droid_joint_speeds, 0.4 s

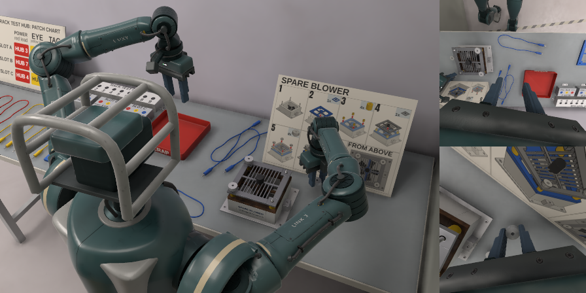R joints 96 18 -109 59 -76 78 -22, 594 -138 51, 0 1 -100, 87 -49 0, 25. L joints 147 41 -117 95 -48 100 -132, 397 209 354, 1 -1 -100, 0 100 -1, 42. Torso joints 365. Base. Camera -224 -486 968, 56 50 -66, 62 -78 -7

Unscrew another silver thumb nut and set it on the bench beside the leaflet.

[-0.14, -0.03, -0.03, -0.08, -0.04, -0.11, 0.05, 0.61, 0.00, 0.00, 0.00, 0.00, 0.00, 0.00, 0.00, 0.61, 0.000, 0.000, 0.000, 0.000]
